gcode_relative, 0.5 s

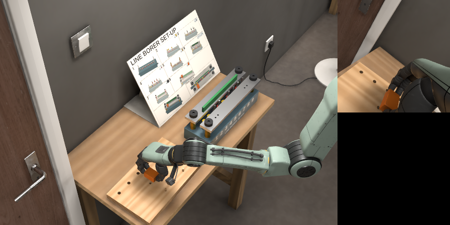R 597 220 77, 15 -2 -99, 98 -14 15, 40, tips 20 27 148, 31 85 150, 8 85 150, -14 50 68. Base. Camera 71 1035 1426, 33 -59 -73, -87 -49 0

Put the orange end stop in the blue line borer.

G91 G1 X-15.4 Y-47.0 Z89.9 A0.0 B0.0 C0.0 S24.8
